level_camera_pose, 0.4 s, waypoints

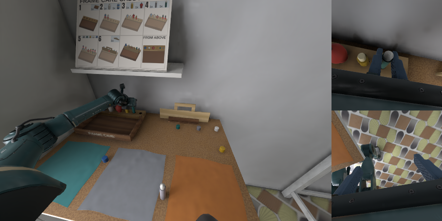R 404 292 17, -1 100 0, 95 1 -31, 110. L -221 375 647, 11 64 76, 99 1 -15, 19. Base. Head 18 33. Camera 472, 0 55 84, 100 0 0
R601573254499600500595501469110 L445594412511564576599501485019 B500500500 E500500

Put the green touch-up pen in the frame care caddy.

L445596412512564576599501484014
